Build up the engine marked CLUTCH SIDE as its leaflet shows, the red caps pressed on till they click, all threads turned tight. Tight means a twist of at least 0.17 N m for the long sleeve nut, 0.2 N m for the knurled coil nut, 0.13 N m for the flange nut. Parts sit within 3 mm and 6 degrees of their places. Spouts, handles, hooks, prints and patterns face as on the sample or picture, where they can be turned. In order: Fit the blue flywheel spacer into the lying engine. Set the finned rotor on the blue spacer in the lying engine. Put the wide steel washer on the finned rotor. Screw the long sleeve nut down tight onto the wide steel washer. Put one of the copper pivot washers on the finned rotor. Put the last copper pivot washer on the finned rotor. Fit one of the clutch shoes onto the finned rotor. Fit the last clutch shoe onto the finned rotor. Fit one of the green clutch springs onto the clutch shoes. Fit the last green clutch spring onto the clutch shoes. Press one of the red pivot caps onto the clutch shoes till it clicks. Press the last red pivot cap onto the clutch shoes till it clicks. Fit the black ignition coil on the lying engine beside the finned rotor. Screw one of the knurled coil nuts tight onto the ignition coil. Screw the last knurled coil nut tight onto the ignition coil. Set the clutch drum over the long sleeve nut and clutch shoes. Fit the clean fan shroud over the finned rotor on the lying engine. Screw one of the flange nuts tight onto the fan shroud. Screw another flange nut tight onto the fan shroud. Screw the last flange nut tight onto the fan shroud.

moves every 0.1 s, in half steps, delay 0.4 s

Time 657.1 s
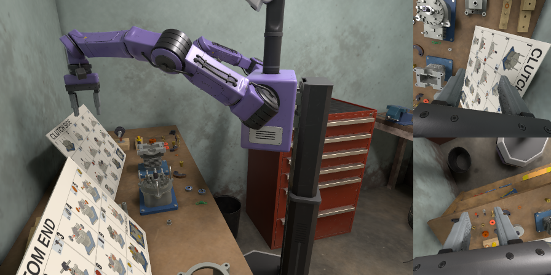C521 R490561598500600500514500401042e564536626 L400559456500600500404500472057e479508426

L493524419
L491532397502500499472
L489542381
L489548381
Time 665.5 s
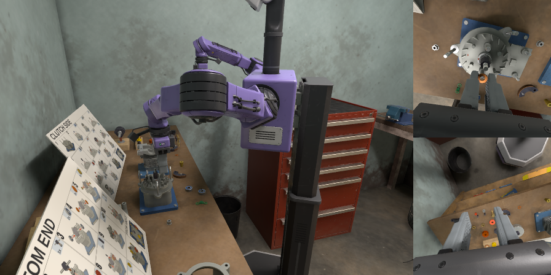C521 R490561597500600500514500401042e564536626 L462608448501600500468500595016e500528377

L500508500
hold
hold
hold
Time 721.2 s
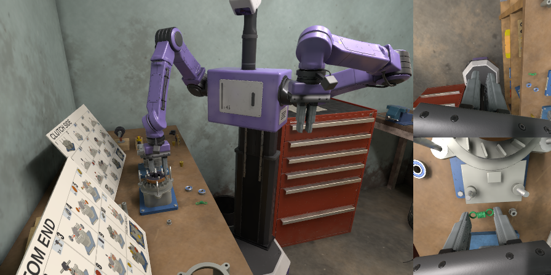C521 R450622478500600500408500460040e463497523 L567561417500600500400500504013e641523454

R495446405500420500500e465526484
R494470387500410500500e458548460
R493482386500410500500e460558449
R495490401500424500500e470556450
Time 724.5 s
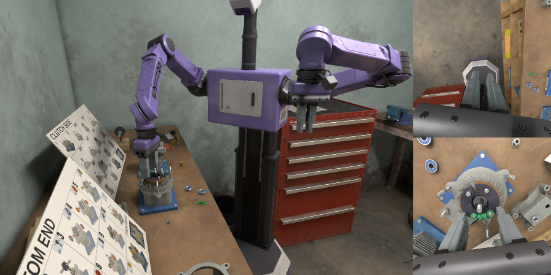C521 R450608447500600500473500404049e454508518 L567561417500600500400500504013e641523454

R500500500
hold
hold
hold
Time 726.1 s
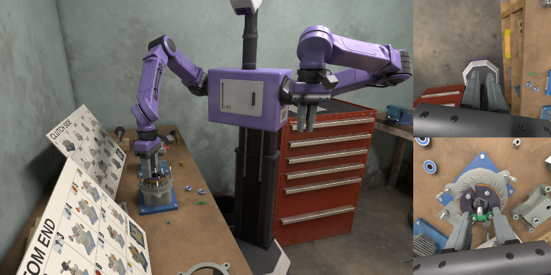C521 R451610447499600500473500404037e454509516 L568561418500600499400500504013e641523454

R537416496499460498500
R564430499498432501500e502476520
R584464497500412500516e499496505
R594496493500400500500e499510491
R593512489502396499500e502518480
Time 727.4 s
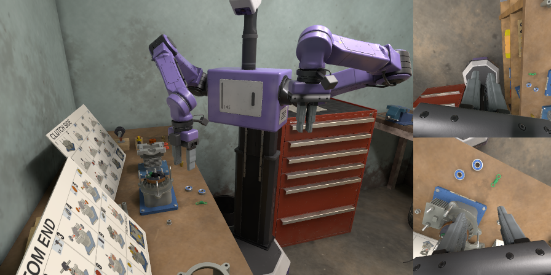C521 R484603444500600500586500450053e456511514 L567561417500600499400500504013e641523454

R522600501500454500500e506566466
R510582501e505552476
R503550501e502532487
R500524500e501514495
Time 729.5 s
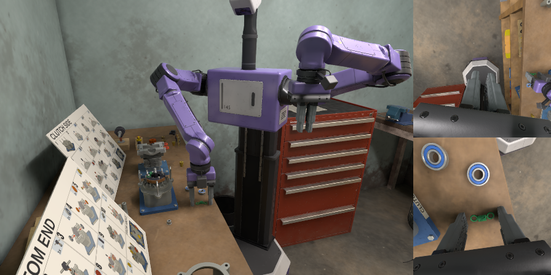C521 R494637443500600500599500513053e458534502 L567561417500600500400500504013e641523454

hold
R500502500500500500496
hold
R500502500500500500496
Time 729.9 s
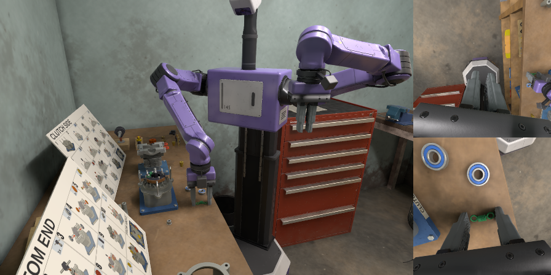C521 R494637443500600500599500513041e458534502 L567561417500600500400500504013e641523454

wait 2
R500482500
R500460500
R500426500e488458519
R497404502500496500500e483448526
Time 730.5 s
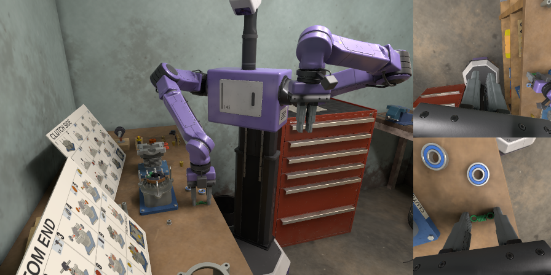C521 R494637443500600500599500513040e458534502 L567561417500600500400500504013e641523454

R488388500500484500500e476446533
R478384502500468500500e470452536
R459390501502444499500e457466542
R441400503502424499500e447484543
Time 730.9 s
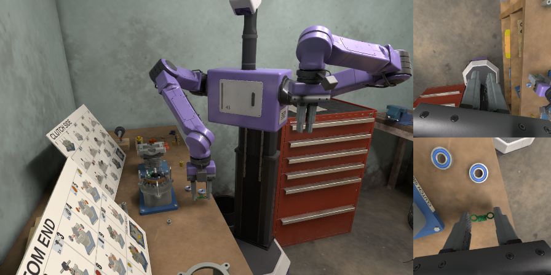C521 R494629443500600500599500513040e458530503 L567561417500600500400500504013e641523454

R419422501503410501500e441500545
R403442504501406502500e436514545
R391464504501406502500e437526542
R388476504500410500500e439532543
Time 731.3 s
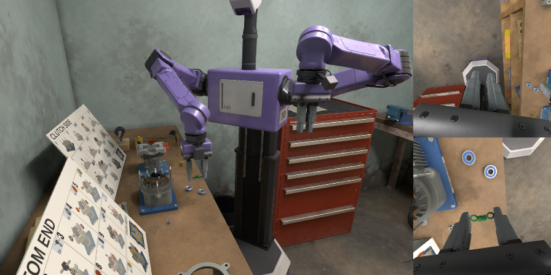C521 R488607443500600500591500542040e450521511 L567561417500600500400500504013e641523454

R402488503500422500500e452532533
R422494502500440500500e466526525
R454498502498464501500
hold
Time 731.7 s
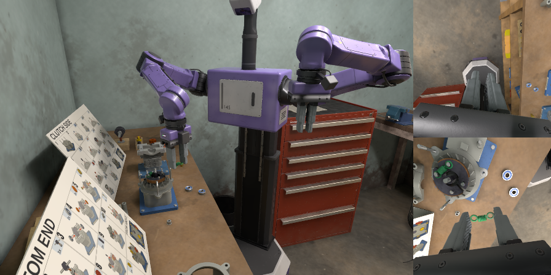C521 R473599444500600500560500580040e441523517 L567561417500600500400500504013e641523454

hold
R500498500501500502500
hold
hold
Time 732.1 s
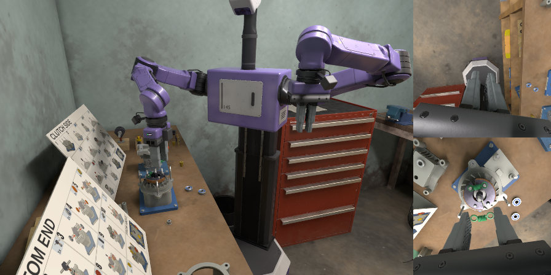C521 R460598444500600500529500596040e434528523 L567561417500600500400500504013e641523454

R500518500500500500492
R500536500500502500500
R500550500
R502550499
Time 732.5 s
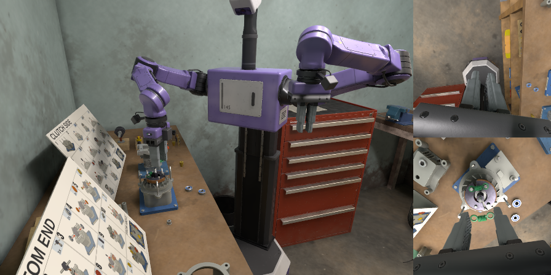C521 R460598444500600500529500596040e434528523 L567561417500600500400500504013e641523454

R500540500
R500530500
R500524500
R500520500e498516497
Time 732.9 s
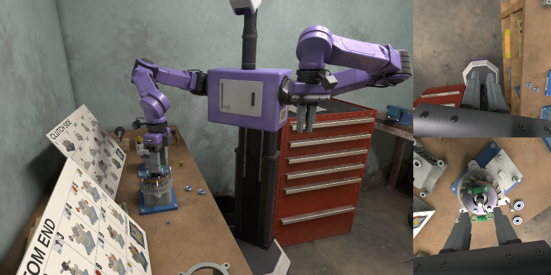C521 R460605444500600500530500596040e434531521 L567561417500600500400500504013e641523454

R500514500
hold
hold
R500506500502500499510
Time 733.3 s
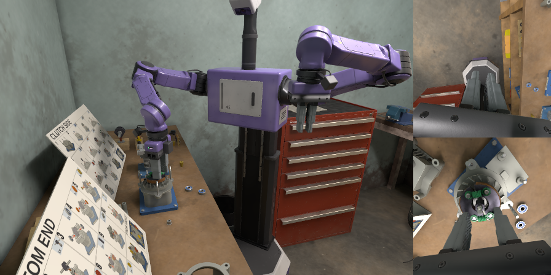C521 R460610444500600500530500596040e434533521 L567561417500600499400500504013e641523454

R500502500502500499509
R500494500
R498484501
R499484503
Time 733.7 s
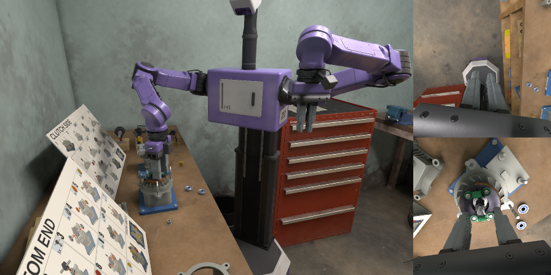C521 R460610444499600499530501595040e434533521 L567561418500600499400500504013e641523454

hold
hold
hold
R499500498500500500488
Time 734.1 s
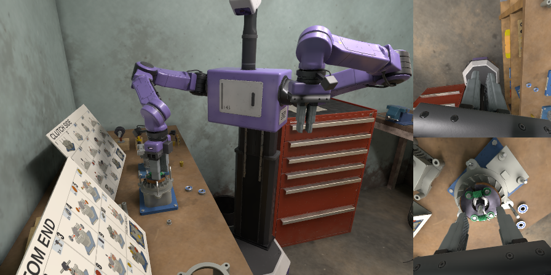C521 R460608444500600500530500596049e434533521 L567561417500600500400500504013e641523454

hold
hold
hold
R500506500
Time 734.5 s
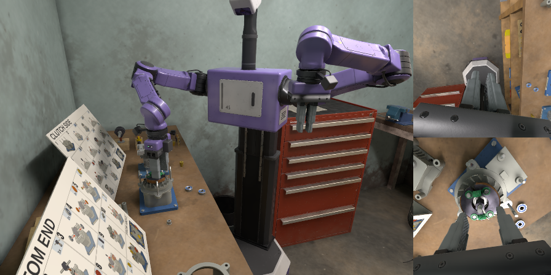C521 R460608444500600500530500596049e434532521 L567561417500600500400500504013e641523454

R500516500
R500524500
R501530502
R501534502
hold
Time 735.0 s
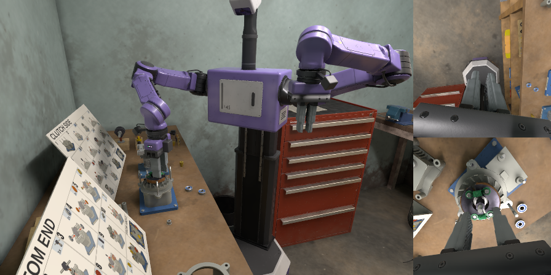C521 R460609444500600500530500596037e434533521 L567561417500600500400500504013e641523454

R500528500503500498500
hold
hold
R498504501
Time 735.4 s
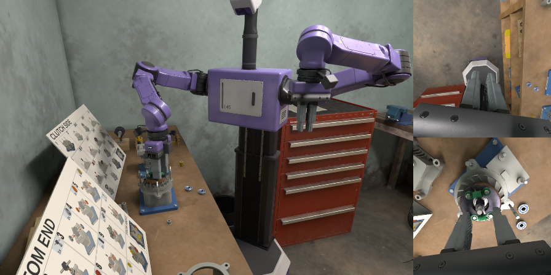C521 R460610444499600498530502595037e434533521 L568561418500600499400500504013e641523454

R497478502e497494507
R488442512503502498500e492476521
R474410527502506499500e484460540
R453410554500512500500e471456564
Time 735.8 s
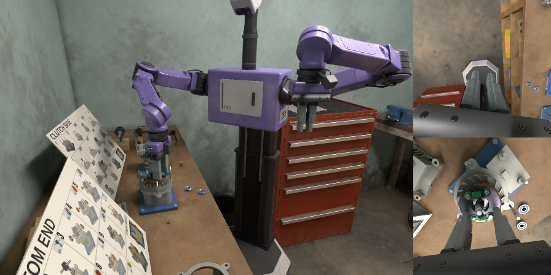C521 R460610444499600498530502595037e434533521 L568561418500600499400500504013e641523454

R433430575500518500488e458466586
R417452587500520500500e453478600
R410462591502522499500e457484604
R408466592502522499500e463494606
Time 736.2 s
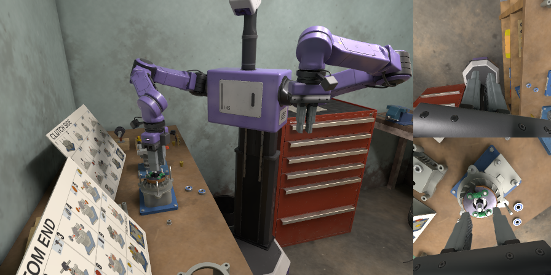C521 R456598448500600500533500595037e431528527 L567561417500600500400500504013e641523454

R411464593502522499500e469500605
R412462594503522501500e475506603
R412462594503522501500
R411464593503520501500
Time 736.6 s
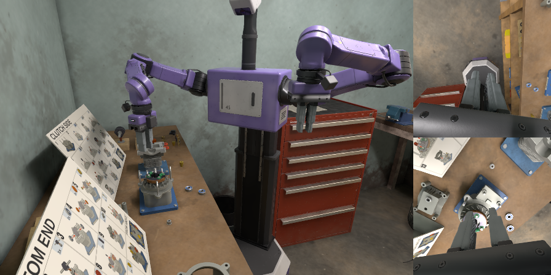C521 R441590463500600499545501590025e423525545 L567561417500600500400500504013e641523454

R408466592503520501500
R411464593502520499500
R411464593500522500500
R411464593501522502500
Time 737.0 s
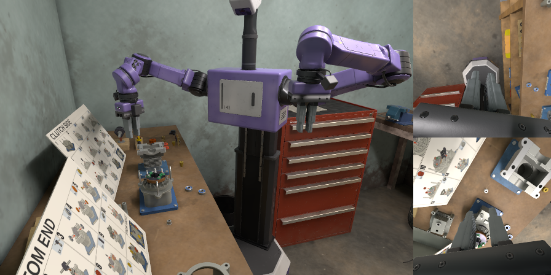C521 R425583479500600499556500583025e419526563 L567561417500600500400500504013e641523454

R409464594501522502500e503538568
R409464594503522501500e504538558
R409464594503522501500e506538552
R408464592503522501500
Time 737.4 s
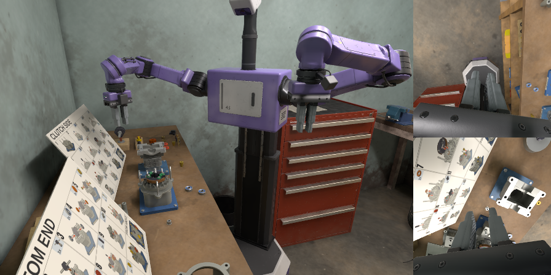C521 R410577495500600499566501575025e419531579 L567561417500600500400500504013e641523454

R411464593503522501500
R411464593503522501500
R411464593500522500500
R409466594500522500500
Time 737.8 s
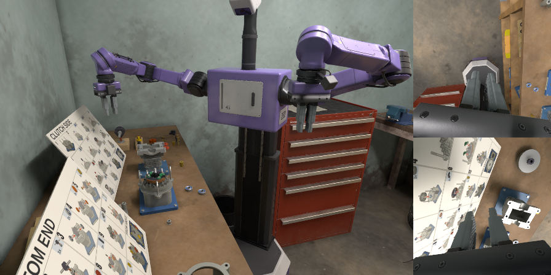C521 R396571510500600499574500567025e420536587 L567561417500600500400500504013e641523454

R407470595501522502500
R407480595503522501500
R407492595503522501500
R413516592503522501500
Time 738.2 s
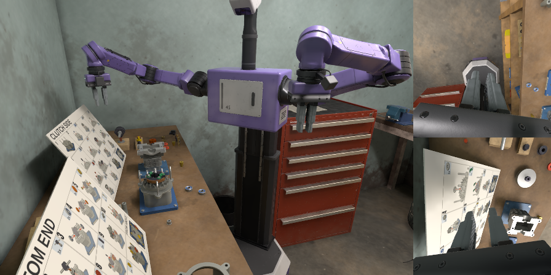C521 R378564528501600499583500556025e421541593 L567561417500600500400500504013e641523454

R418542586501524502500
R434576569501524502500
R448602554501522502500
R464620538503518501500
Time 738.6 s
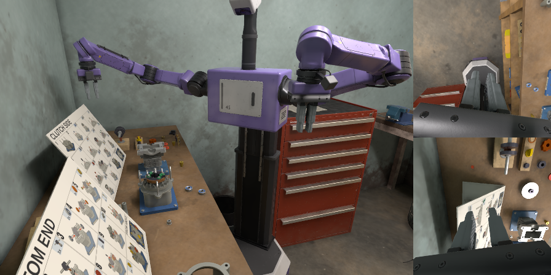C521 R363562544501600499590500544025e421540594 L567561417500600500400500504013e641523454

R474628527501514502500
R484630516501510502500
R491632508
R497632502
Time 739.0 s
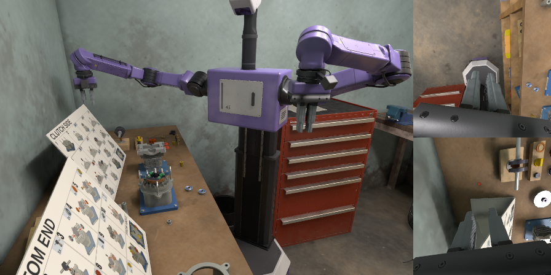C521 R353578554501600500595499532025e422546596 L567561417500600500400500504013e641523454

R500634500
R500632500
R501624502
R499604503
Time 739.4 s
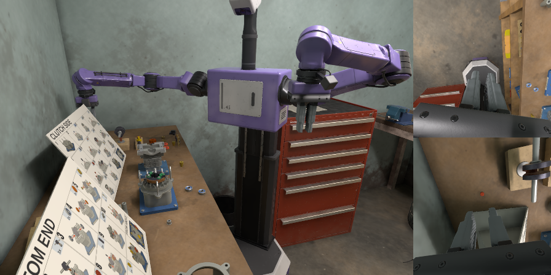C521 R351601556501600500596499528025e423551598 L567561417500600500400500504013e641523454

R501580502
R498546501
R500520500
hold
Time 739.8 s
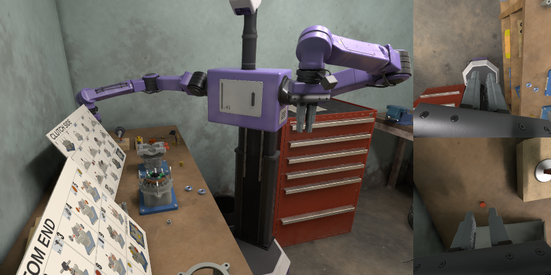C521 R351621556501600500596499528025e422552597 L567561417500600500400500504013e641523454

hold
R500500500
R500504500
R498520501
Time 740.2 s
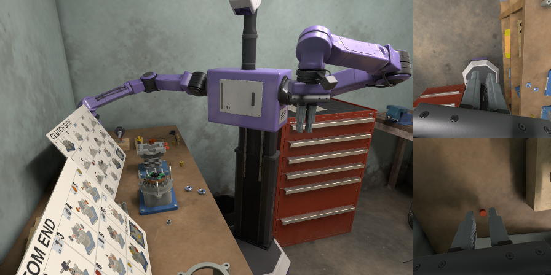C521 R351629556500600500596500528025e421551595 L567561417500600500400500504013e641523454

R498536501
R499542503
R499538503
R498524501
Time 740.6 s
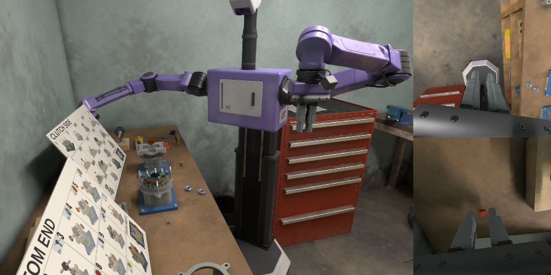C521 R351630556500600500596500528025e421551595 L567561417500600500400500504013e641523454

hold
R500502500
hold
R502500499500500500475
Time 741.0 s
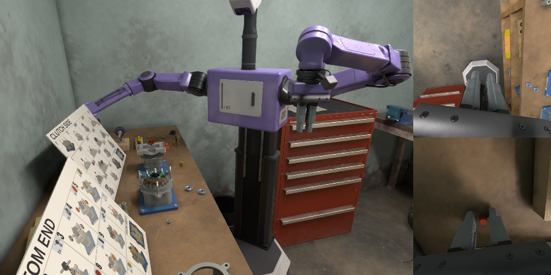C521 R350637557500600500596500528025e420549591 L567561417500600500400500504013e641523454

R500500500
hold
hold
hold
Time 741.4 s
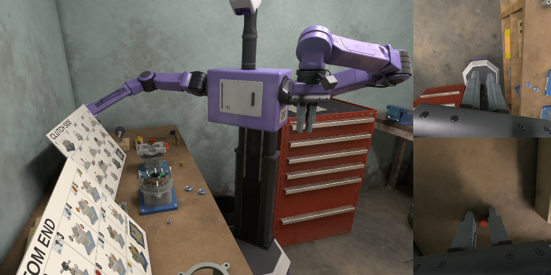C521 R350637557500600500596500528017e420549591 L567561417500600500400500504013e641523454

hold
R500476500
R502450499
R502416499
R502392499500496500500
R502374499500488500500
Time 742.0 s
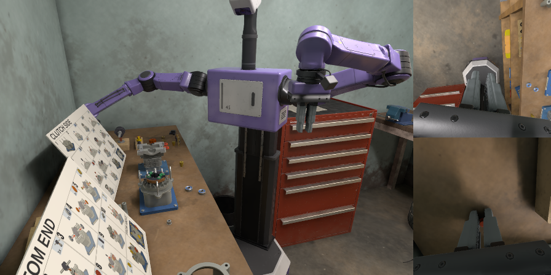C521 R350636557500600500596500528012e420549591 L567561417500600500400500504013e641523454

R503368498500478500500
R505368497502468499500
R505372497502460499500
R506372494502454499500
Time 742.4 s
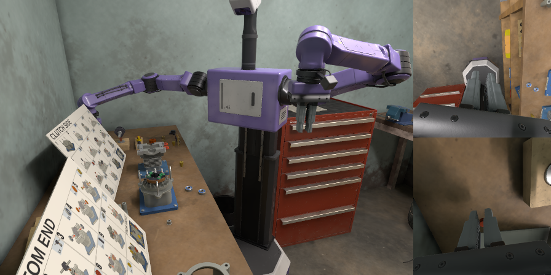C521 R350622556500600499596500529012e422552597 L567561417500600500400500504013e641523454

R507372491502452499500
R512374486502452499500
R518376480500454500500
R524380474500454500500
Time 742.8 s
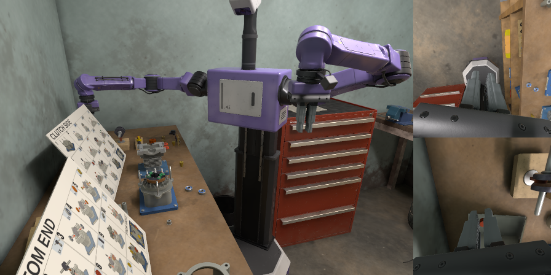C521 R351596556500600499587500550012e423552599 L567561417500600500400500504013e641523454

R529388466500454500500
R541412452502454499500
R553440436502454499500
R567472421502454499500
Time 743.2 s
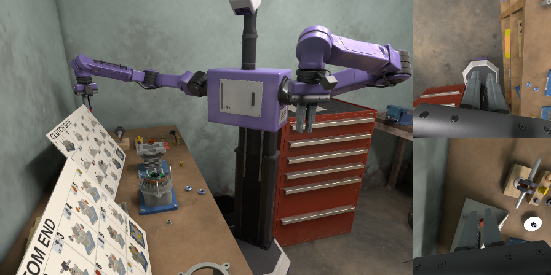C521 R354574553500600500569501573012e422545596 L567561417500600500400500504013e641523454

R575494411499454498500
R580512408499454498500
R582524407499454498500
R582532407499454498500
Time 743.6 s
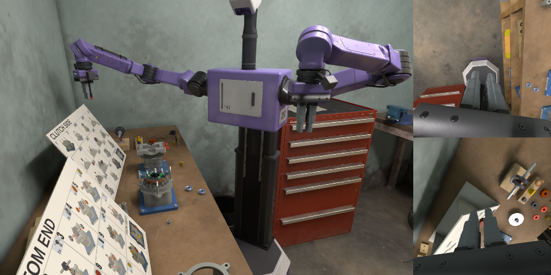C521 R362562543499600501546500589012e421539593 L567561417500600500400500504013e641523454

R581536405499454498500e494500482
R579536406497454499500e492496475
R579538406497454499500
R579538406497454499500
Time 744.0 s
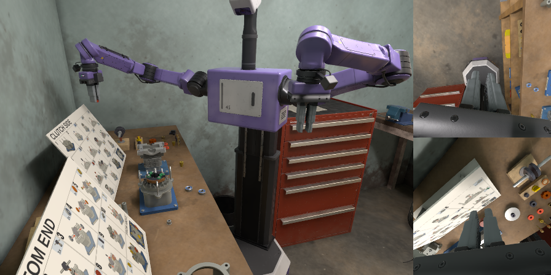C521 R376565526500600501519499598012e421538591 L567561417500600500400500504013e641523454

R579538406499454498500
R581536405499454498500
R579536406499454498500
R581538405497454499500
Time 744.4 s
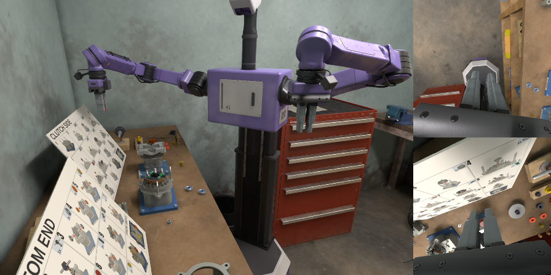C521 R390571510499600501490499600012e419536586 L567561417500600500400500504013e641523454

R579538406497454499500
R579538406497454499500
R578536405497454499500e501494416
R578538405497454499500
